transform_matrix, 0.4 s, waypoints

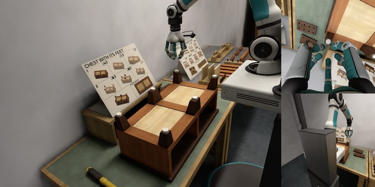R 529 -15 1080, 0 0 -100, 50 86 0, 39, tips 0 -27 146, 26 -9 147, 16 22 147, -16 22 147, -26 -8 147. Base. Camera -118 988 1457, 62 -64 -46, -75 -65 -11
matrix: -0.863 0.505 -0.001 0.529 0.505 0.863 0.000 -0.015 0.001 -0.001 -1.000 1.080; gripper: 0.039; thumb: 0.000 -0.027 0.146; index: 0.026 -0.009 0.147; middle: 0.016 0.022 0.147; ring: -0.016 0.022 0.147; little: -0.026 -0.008 0.147
base: 0.000 0.000 0.000

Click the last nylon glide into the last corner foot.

done
